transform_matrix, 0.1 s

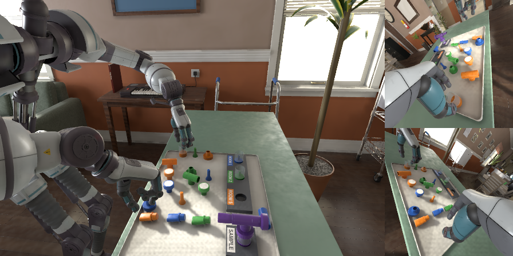R 494 -268 148, 0 1 -100, 82 57 1, 12, tips 21 35 153, 23 81 155, 9 54 93. L 509 198 82, 0 0 -100, -63 78 1, 50, tips 21 -23 153, 30 -93 155, 6 -93 154. Base. Camera 702 -713 592, -14 89 -43, 99 14 -3
right matrix: -0.575 0.818 0.005 0.494 0.818 0.575 0.007 -0.268 0.003 0.008 -1.000 0.148; gripper: 0.012; thumb: 0.021 0.035 0.153; index: 0.023 0.081 0.155; middle: 0.009 0.054 0.093
left matrix: -0.775 -0.632 -0.002 0.509 -0.632 0.775 0.005 0.198 -0.001 0.005 -1.000 0.082; gripper: 0.050; thumb: 0.021 -0.023 0.153; index: 0.030 -0.093 0.155; middle: 0.006 -0.093 0.154
base: 0.000 0.000 0.000

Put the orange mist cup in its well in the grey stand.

right gripper: 0.013; middle: 0.009 0.054 0.092
left matrix: -0.776 -0.631 -0.003 0.508 -0.631 0.776 0.006 0.197 -0.001 0.007 -1.000 0.068
